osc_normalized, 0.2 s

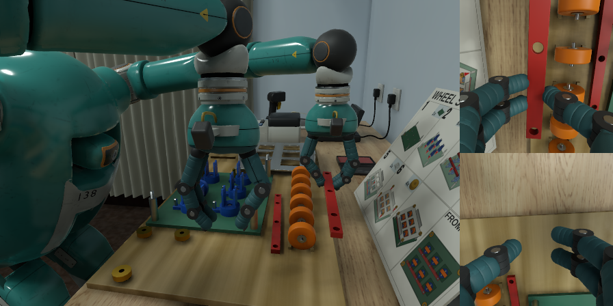R 503 -230 891, 0 -11 -99, -100 0 0, 27, tips 0 -23 146, 12 22 146, -12 22 146. L 653 -7 862, 1 -2 -100, -100 3 -1, 10, tips 0 13 145, 12 -14 146, -12 -14 147. Base. Camera 594 -569 1083, -22 93 -29, 97 22 -4

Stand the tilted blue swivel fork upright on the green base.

[-0.293, -0.121, 0.033, 0.098, 0.003, 0.001, 0.56, 0.000, 0.000, 0.000, 0.000, 0.000, 0.000, 0.000, 0.000, 0.000, -0.059, 0.012, 0.159, 0.038, 0.001, 0.197, 1.00, 0.000, 0.000, 0.000, 0.000, 0.000, 0.000, 0.000, 0.000, 0.000, 0.000, 0.000, 0.000]
